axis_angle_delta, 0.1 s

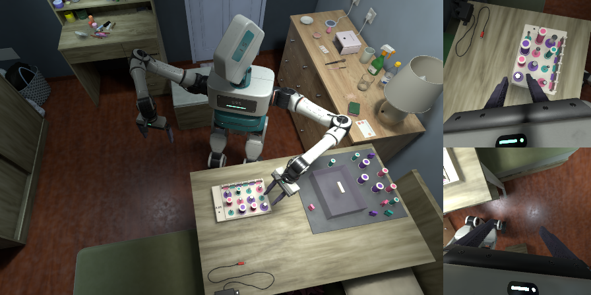R 381 -355 252, 0 0 -100, 0 -100 0, 128. L 541 251 158, 29 -29 -91, -71 -70 0, 51. Base. Camera 1007 124 1375, -49 -12 -86, -22 98 -1

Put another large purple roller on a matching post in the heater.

right position: 0.0 0.0 0.0
left position: -2.5 4.7 0.1; rotation: 0.19 0.36 0.91 3.3; gripper: 5.2
base: 0.0 0.0 0.0
